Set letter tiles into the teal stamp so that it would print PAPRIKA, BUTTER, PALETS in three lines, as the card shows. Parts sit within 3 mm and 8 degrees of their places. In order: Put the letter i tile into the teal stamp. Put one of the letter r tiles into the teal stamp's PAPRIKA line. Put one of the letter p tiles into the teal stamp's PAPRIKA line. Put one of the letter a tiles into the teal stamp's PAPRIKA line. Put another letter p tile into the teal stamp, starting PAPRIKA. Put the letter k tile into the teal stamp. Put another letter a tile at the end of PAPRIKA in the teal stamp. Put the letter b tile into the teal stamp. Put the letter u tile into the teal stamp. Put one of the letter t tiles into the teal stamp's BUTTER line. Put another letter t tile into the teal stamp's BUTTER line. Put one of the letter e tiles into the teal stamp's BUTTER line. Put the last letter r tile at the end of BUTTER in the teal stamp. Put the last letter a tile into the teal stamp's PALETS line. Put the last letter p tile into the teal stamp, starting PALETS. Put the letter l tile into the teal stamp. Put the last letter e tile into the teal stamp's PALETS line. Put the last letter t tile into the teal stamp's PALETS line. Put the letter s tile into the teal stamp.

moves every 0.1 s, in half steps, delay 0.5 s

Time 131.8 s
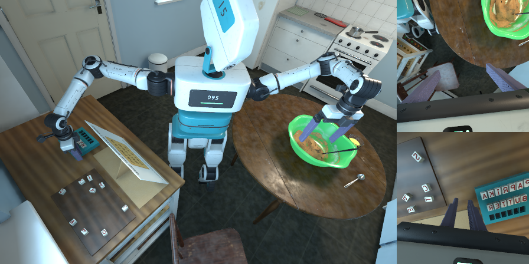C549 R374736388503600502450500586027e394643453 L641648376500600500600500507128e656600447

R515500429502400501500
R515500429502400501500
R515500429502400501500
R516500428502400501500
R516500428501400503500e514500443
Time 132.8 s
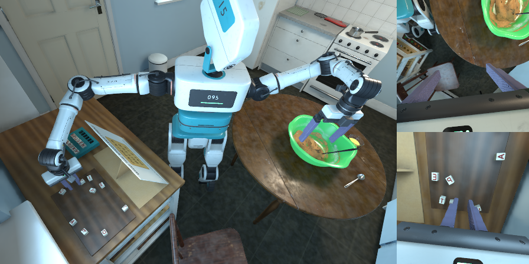C549 R382736349494600506437501423027e395644415 L641649376500600500600500507128e656600447

R519512432498408503500
R516516439498418503500
R511514455499438502500
R508512472499460502500
R505508484497480501500
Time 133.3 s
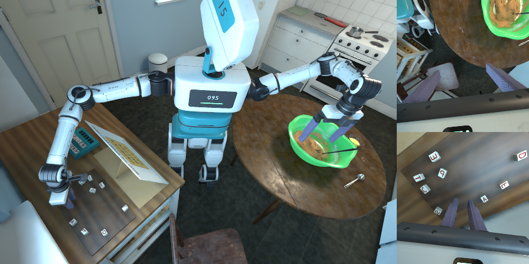C549 R387737328490599497528500404027e400644400 L641649376500600500600500507128e656601447

hold
hold
R499500502500500500500
hold
R499506502
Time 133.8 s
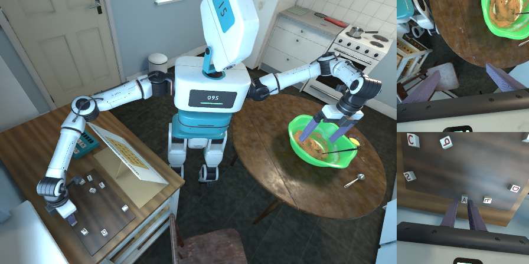C549 R391740314492599490581501442027e406648390 L641649375500600500600500507128e656601447

R499520502
R500528500
R500526500
R500518500500502500480
R501510498
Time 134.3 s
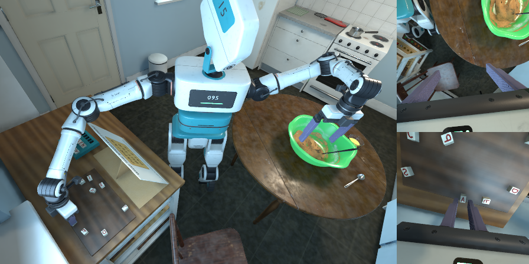C549 R391741313493599489583500444027e406648390 L641649376500600500600500507128e656601447

R501504498
R498502499
hold
hold
hold
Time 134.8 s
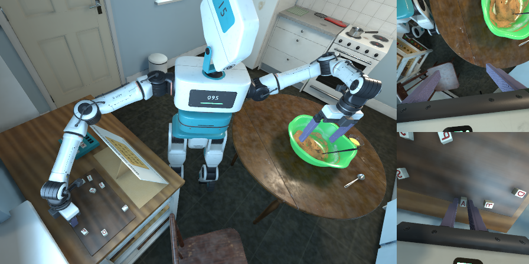C549 R391747313493599490583500444026e408651389 L641649376500600500600500507128e656601447

hold
R499476502
R498454503500502500500
R493450519500514500500
R481460542500532500500
R467474573501558498500
R456484602501578498500
R453490614501586498500
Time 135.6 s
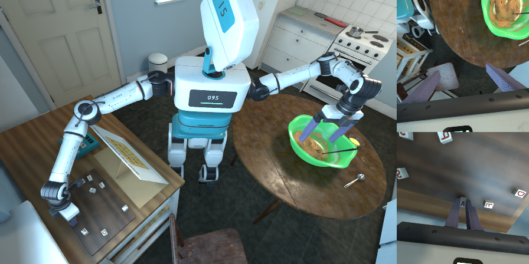C549 R391745313492599489583500444016e407650389 L641649375500600500600500507128e656601447

R453494614501588498500
R456498614501590498500
R459502616501590498500
R461502617502588501500
R462500615502588501500
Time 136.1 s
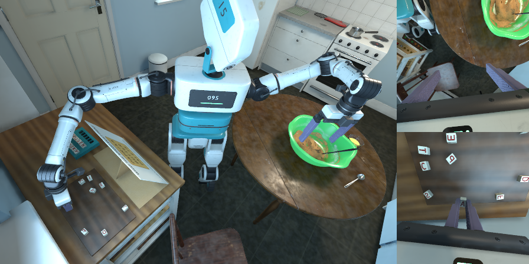C549 R384736329488599493553500415016e398644405 L641649375500600500600500507128e656601446

R467500616501588498500e497502581 Le501500498
R471500616501588498500e502504581
R474500615500588500500e507502580
R473500617500588500500e512500580
R475502616501588498500e517500579
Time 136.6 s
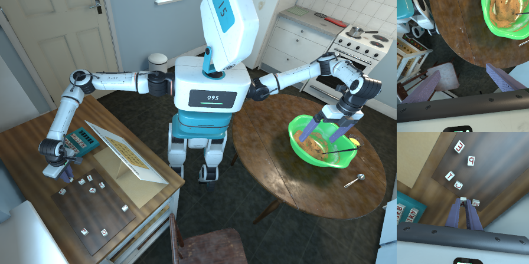C549 R372735361487599503471500404016e392643429 L641649376500600500600500508128e656601447

R479502618501588498500e521498576
R480504617500588500500e525496574
R481506615502586501500e526500565
R484508605503580499500e527504556
R487510590502568501500e525506548
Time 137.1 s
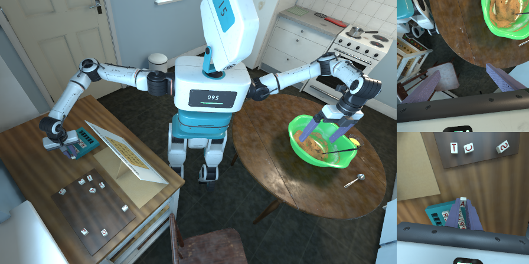C549 R364735393495599511409500459016e394643452 L641649376500600500600500508128e656601446

R491510565502548501500e518504532
R494508541500530500500e512498519
R497504520500514500500e505496508
Re502500504
hold
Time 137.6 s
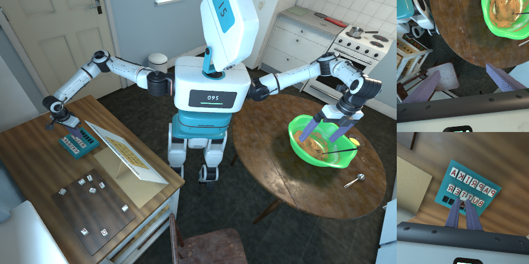C549 R359736425506599512408501540016e401643471 L641648376500600500600500507128e656601446

hold
R498510499
R498522499
R498524499
R500520500
